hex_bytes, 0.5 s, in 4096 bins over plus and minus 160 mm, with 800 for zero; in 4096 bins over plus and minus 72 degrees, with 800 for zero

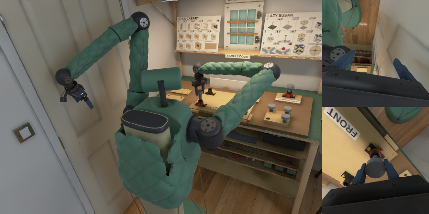R 195 842 1548, 0 100 0, -91 0 -42, 48. L -519 565 1082, 7 94 34, -81 -15 57, 110. Base. Camera 991, -7 51 86, 99 14 0

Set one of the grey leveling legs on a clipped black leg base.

80F7EC7FA800800800A66800800800800800800000800800800
